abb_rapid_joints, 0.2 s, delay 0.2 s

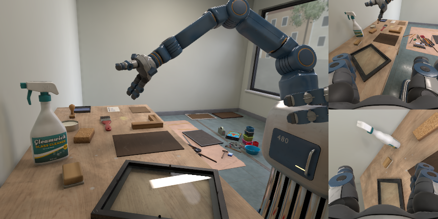R joints 9 45 -2 79 75 9 51, 734 -242 271, 81 20 -56, -39 -54 -75, 115, tips 0 -72 116, 15 70 117, -15 70 117. L joints 25 25 -8 115 65 65 -57, 454 210 282, 39 -85 -34, -91 -42 0, 115, tips 0 72 116, 15 -71 117, -15 -71 117. Torso joints 309. Camera 841 474 357, -32 -91 -25, -95 32 4
T_ROB_R: MoveAbsJ [8.8,45.3,-2.1,78.9,74.9,9.0,50.6], vmax, fine, tool0;
T_ROB_R: g_MoveTo 114.6;
T_ROB_R: Set_thumb [0.0,-71.7,115.7];
T_ROB_R: Set_index [15.3,70.5,117.4];
T_ROB_R: Set_middle [-15.3,70.5,117.4];
T_ROB_L: MoveAbsJ [25.4,25.5,-7.6,115.4,64.8,65.1,-56.5], vmax, fine, tool0;
T_ROB_L: g_MoveTo 114.6;
T_ROB_L: Set_thumb [0.0,72.0,115.6];
T_ROB_L: Set_index [15.2,-70.7,117.3];
T_ROB_L: Set_middle [-15.2,-70.7,117.3];
Set_torso [309.5];

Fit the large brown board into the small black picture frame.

T_ROB_R: MoveAbsJ [22.9,66.6,27.2,58.9,73.3,-8.7,49.1], vmax, fine, tool0;
T_ROB_R: Set_thumb [0.0,-71.6,115.8];
T_ROB_R: Set_index [15.3,70.4,117.4];
T_ROB_L: MoveAbsJ [25.3,25.4,-7.7,115.3,64.7,65.3,-56.3], vmax, fine, tool0;
